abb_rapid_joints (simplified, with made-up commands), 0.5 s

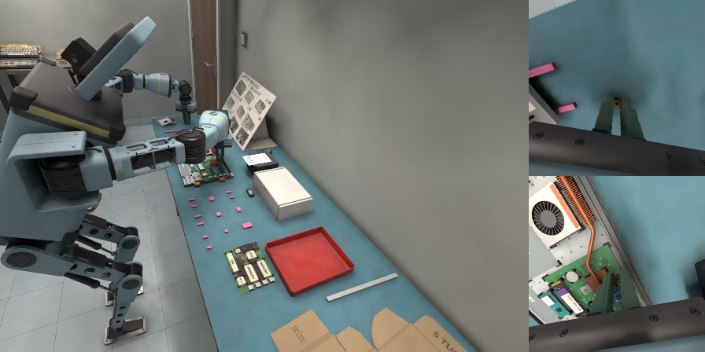R joints 118 -10 -94 52 90 -85 -14, 567 92 39, 0 1 -100, 97 -24 0, 12. L joints 117 71 -98 72 92 -79 61, 514 582 13, 0 0 -100, 87 -49 0, 12. Torso joints 356. Base. Camera 259 -941 713, 39 72 -58, 91 -42 9
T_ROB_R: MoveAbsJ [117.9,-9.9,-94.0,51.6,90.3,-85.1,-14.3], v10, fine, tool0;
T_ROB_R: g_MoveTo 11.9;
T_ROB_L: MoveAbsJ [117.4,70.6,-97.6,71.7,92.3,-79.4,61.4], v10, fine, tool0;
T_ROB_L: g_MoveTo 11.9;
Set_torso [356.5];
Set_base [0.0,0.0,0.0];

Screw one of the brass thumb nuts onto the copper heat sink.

T_ROB_R: MoveAbsJ [118.3,-9.8,-94.8,51.6,91.2,-84.9,53.5], v10, fine, tool0;
T_ROB_R: g_MoveTo 8.3;
T_ROB_L: MoveAbsJ [117.5,70.7,-97.6,71.8,92.2,-79.5,61.4], v10, fine, tool0;
T_ROB_L: g_MoveTo 0.3;
Set_base [0.1,-0.1,0.0];
